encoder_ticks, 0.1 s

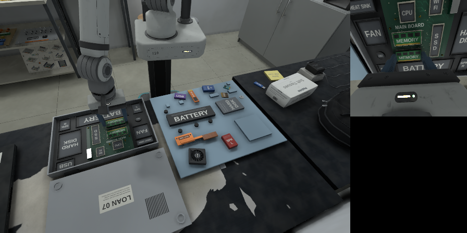R joints 27 43 110 0 27 -38, 508 -228 35, 0 0 -100, 18 -98 0, 67. Torso joints 486. Base. Camera 942 -93 536, -64 13 -76, 17 99 3
2356,2541,3298,2053,2353,1619,67,486,0,0,2048

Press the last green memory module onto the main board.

2356,2546,3296,2053,2349,1619,62,486,0,0,2048
